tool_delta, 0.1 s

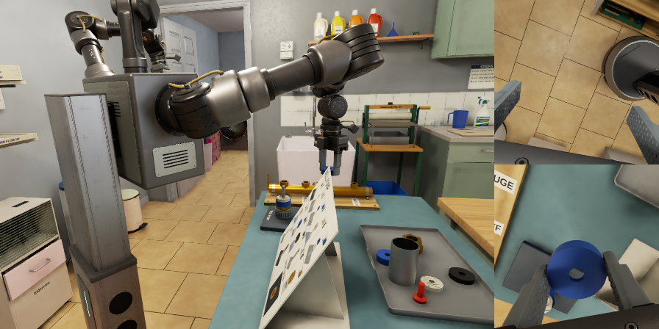R 267 290 944, 0 100 0, 47 0 -88, 54. L -363 28 1383, 20 98 -1, -4 0 -100, 110. Base. Camera 490, -1 27 96, 100 3 0

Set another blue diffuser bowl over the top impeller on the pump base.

R462457501500500499494 L499500500500500500500 B500500500
